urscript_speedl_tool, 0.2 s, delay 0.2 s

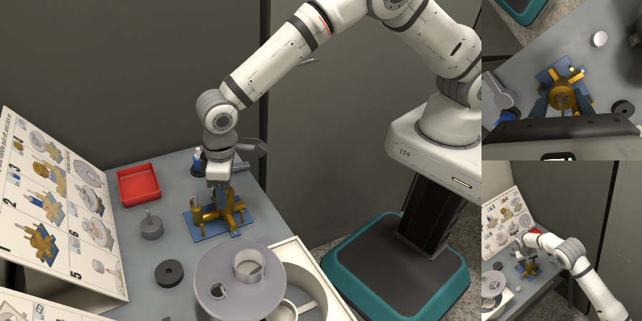R -56 559 569, 0 100 1, -8 0 -100, 49. Base. Camera 633, -2 63 78, 100 3 0

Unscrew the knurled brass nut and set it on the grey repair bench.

speedl(in_tool([0.000, 0.000, 0.000, 0.03, -0.01, -2.12]), a=5)
rq_move(163)
set_base([0.000, 0.000, 0.00])
